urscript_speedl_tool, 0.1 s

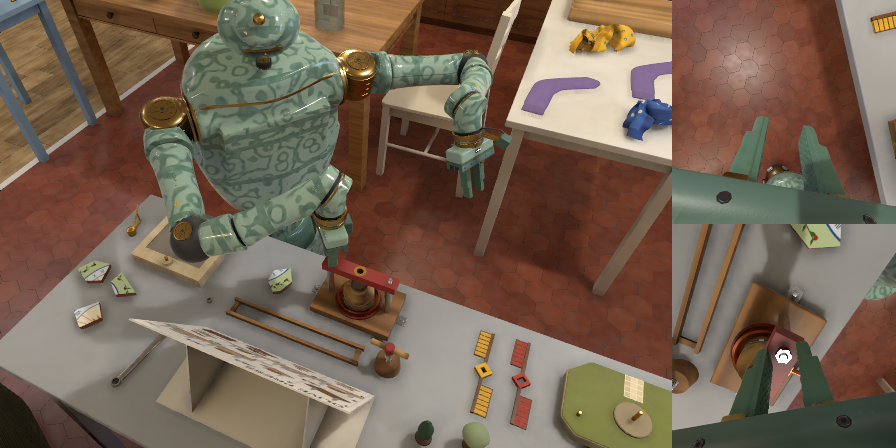R -19 856 696, -1 100 0, -27 0 96, 24. L 323 806 860, 22 94 -27, -79 0 -62, 30. Base. Camera 1008, -1 73 68, 100 1 0

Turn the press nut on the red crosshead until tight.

speedl(in_tool([0.004, -0.002, 0.003, 0.01, 0.00, -0.10]), a=5) # right
rq_move(199) # right
speedl(in_tool([0.000, 0.000, 0.000, 0.00, 0.00, 0.00]), a=5) # left
rq_move(185) # left
set_base([0.000, 0.000, 0.00])
